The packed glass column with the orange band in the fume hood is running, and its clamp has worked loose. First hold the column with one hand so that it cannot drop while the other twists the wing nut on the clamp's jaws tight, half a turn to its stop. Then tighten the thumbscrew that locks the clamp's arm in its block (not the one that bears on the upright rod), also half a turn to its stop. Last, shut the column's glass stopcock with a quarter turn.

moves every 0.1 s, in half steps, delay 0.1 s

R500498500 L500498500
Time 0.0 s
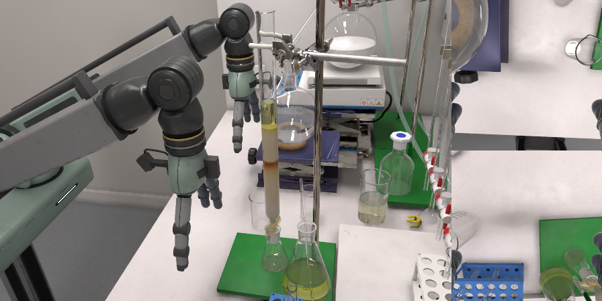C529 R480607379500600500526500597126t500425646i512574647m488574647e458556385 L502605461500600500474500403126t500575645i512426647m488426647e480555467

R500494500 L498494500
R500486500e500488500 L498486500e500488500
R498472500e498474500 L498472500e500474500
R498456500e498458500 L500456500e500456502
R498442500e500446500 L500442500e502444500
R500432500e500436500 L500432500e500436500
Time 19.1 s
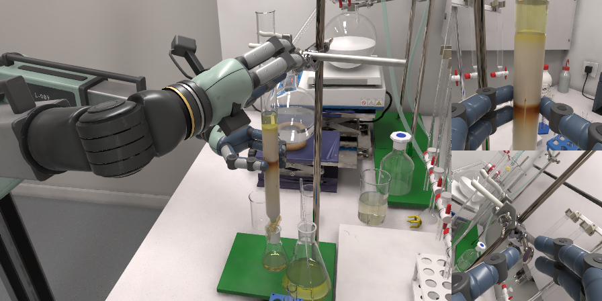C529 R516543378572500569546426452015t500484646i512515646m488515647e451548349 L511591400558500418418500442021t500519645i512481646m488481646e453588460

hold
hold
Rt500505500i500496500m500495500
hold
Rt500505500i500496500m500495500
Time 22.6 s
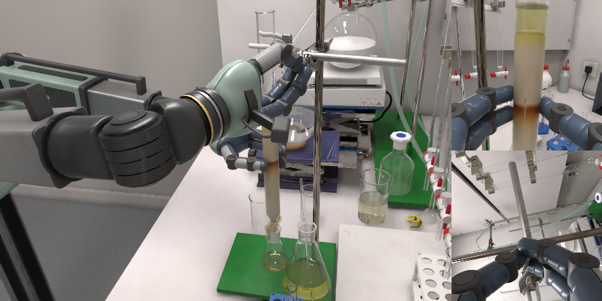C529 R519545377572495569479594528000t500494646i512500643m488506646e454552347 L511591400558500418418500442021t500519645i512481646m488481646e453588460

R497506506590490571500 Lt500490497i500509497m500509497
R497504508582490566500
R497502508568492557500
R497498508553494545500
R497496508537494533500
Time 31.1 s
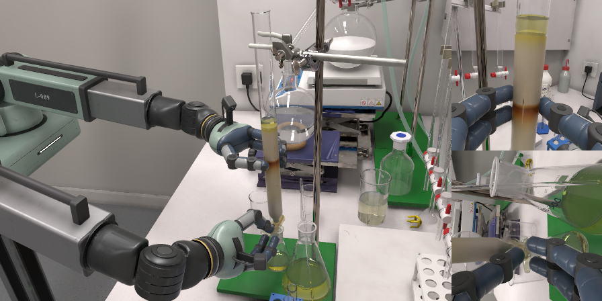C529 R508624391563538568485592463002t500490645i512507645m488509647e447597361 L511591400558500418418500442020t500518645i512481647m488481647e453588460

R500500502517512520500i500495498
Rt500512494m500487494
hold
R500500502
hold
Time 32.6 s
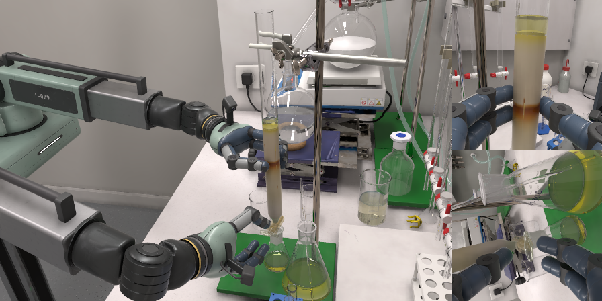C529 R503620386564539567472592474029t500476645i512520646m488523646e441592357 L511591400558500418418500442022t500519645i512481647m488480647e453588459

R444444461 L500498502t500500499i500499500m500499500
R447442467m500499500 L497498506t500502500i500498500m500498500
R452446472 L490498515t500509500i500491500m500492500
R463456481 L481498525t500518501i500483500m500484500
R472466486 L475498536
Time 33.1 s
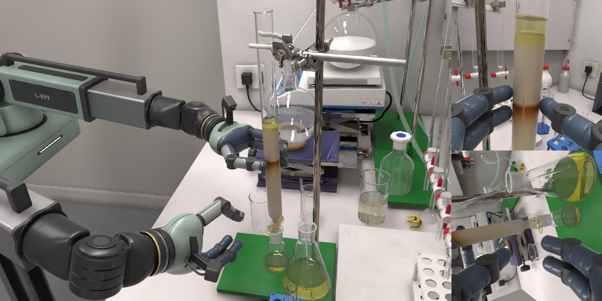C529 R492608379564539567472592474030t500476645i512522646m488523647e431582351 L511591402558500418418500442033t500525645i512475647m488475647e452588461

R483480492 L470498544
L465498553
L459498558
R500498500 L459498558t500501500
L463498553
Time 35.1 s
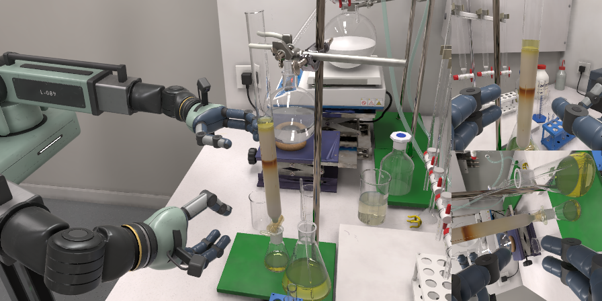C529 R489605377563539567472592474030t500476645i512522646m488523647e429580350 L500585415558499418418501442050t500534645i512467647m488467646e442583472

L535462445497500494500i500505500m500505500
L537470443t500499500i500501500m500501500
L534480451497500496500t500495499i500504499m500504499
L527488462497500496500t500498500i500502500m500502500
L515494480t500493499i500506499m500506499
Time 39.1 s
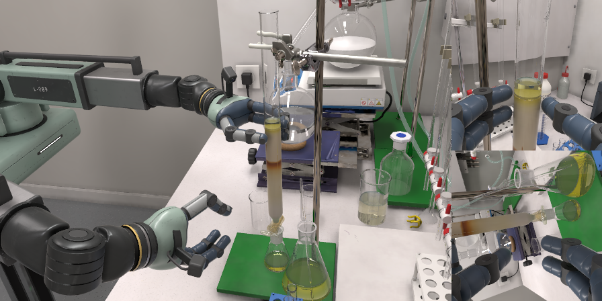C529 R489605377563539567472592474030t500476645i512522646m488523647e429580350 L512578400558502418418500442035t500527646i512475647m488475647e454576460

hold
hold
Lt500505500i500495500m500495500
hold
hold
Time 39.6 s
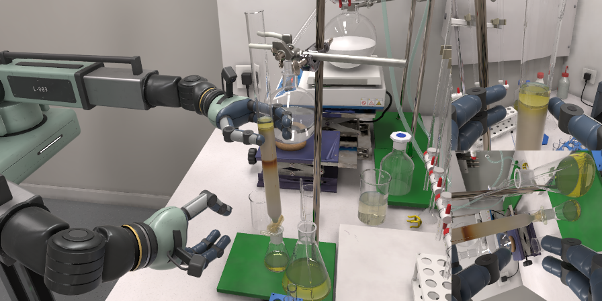C529 R489605377563539567472592474030t500476645i512522646m488523647e429580350 L512578400558502418418500442044t500531646i512470647m488470647e454576460

hold
L498498502t500505500i500495500m500494500
L495498507t500505500i500494500
L490498515i500495500
L483498524
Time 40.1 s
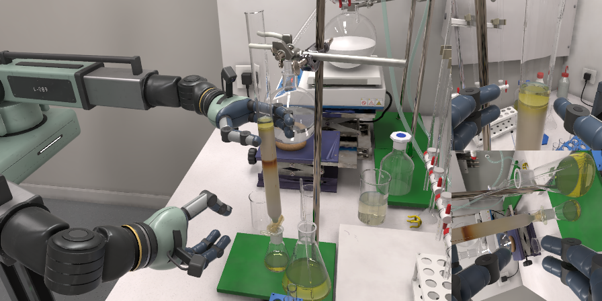C529 R489605377563539567472592474030t500476645i512522646m488523647e429580350 L512578401558502418418500442057t500537646i512464647m488464647e453576460

L477496535
L468496545t500501500
L463496553
L459498558
L459498558
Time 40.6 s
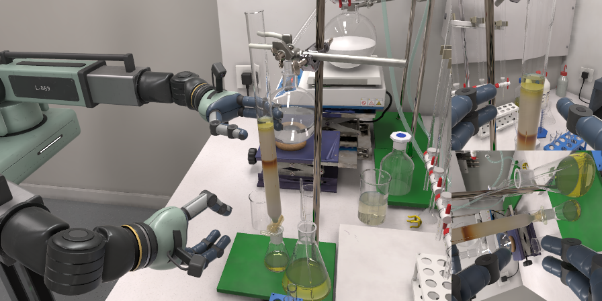C529 R489605377563539567472592474030t500476645i512522646m488523647e429580350 L506577409558502418418500442059t500539646i512462647m488462647e446576469

L463498553
L468496545
L476496533
L483498524
L490498513
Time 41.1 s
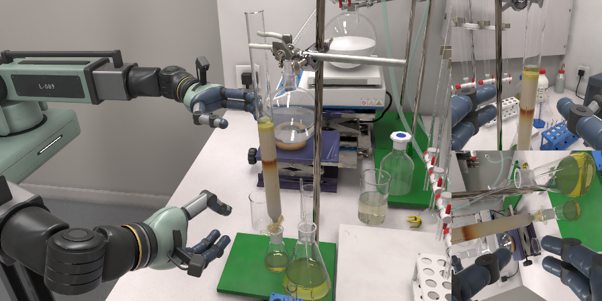C529 R489605377563539567472592474030t500476645i512522646m488523647e429580350 L499577419558502418418500442060t500539646i512462647m488462647e439576476

hold
hold
L500498502
hold
hold
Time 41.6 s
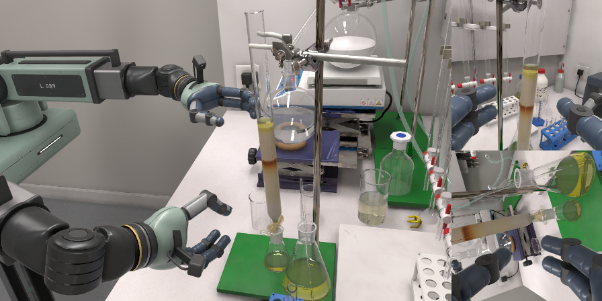C529 R489605377563539567472592474030t500476645i512522646m488523647e429580350 L498577421558502418418500442060t500539646i512462647m488462647e438576477

hold
hold
hold
hold
hold
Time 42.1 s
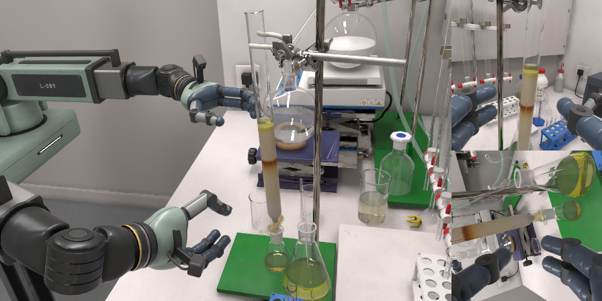C529 R489605377563539567472592474030t500476645i512522646m488523647e429580350 L498577421558502418418500442060t500539646i512462647m488462647e438576477

hold
hold
hold
hold
hold
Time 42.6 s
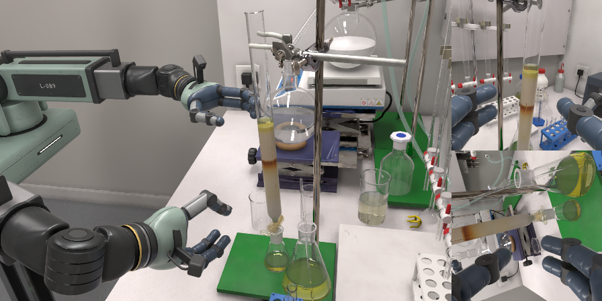C529 R489605377563539567472592474030t500476645i512522646m488523647e429580350 L498577421558502418418500442060t500539646i512462647m488462647e438576477

hold
hold
hold
hold
hold
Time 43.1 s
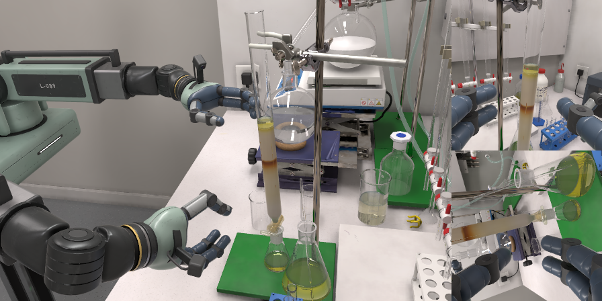C529 R489605377563539567472592474030t500476645i512522646m488523647e429580350 L498577421558502418418500442060t500539646i512462647m488462647e438576477

done
